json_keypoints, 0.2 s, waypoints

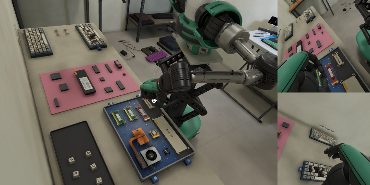R 489 -86 290, 0 0 -100, 100 0 0, 96, tips 15 -12 123, 21 106 124, 4 106 125, -13 107 122, -28 104 102. L 362 466 118, -5 4 -100, -35 93 6, 6, tips 17 -32 107, 18 -61 108, 7 -45 63, -10 -42 56, -22 -41 51. Base. Camera 568 937 620, -21 -71 -67, -98 16 14
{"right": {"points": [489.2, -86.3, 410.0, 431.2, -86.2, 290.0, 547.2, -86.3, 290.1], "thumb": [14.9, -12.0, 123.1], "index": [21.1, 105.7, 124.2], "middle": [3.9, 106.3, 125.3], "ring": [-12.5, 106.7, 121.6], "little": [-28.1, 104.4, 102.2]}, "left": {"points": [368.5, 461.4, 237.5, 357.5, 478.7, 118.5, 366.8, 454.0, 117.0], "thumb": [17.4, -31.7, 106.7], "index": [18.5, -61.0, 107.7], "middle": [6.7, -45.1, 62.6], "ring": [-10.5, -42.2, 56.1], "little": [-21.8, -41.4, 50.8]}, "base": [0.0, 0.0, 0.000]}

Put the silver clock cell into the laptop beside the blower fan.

{"right": {"points": [489.4, -86.5, 410.1, 431.5, -86.3, 290.0, 547.5, -86.5, 290.1]}, "left": {"points": [356.4, 522.7, 236.1, 345.0, 538.4, 117.3, 352.0, 519.7, 115.8], "thumb": [18.1, -37.1, 104.0], "index": [18.3, -57.5, 106.0], "middle": [6.7, -45.1, 62.5], "ring": [-10.7, -42.5, 55.8], "little": [-21.3, -41.3, 50.8]}}
